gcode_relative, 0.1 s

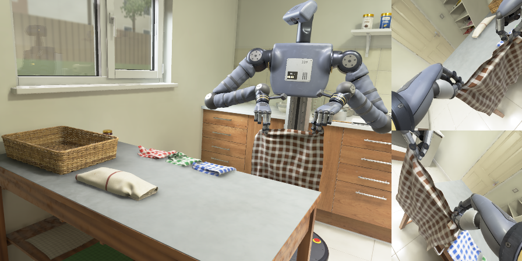R 393 -87 199, 20 6 -98, 94 28 20, 0, tips 20 49 121, 22 59 126, 7 49 123, -11 43 56, -22 42 51. L 432 137 229, 18 -10 -98, -85 49 -21, 0, tips 20 -51 120, 28 -55 126, 5 -39 118, -11 -43 56, -22 -42 51. Base. Camera 1728 169 463, -89 -40 -21, -42 91 4

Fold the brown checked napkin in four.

T1 G91 G1 X0.0 Y0.0 Z-9.0
T2 G91 G1 X0.4 Y0.1 Z-9.0
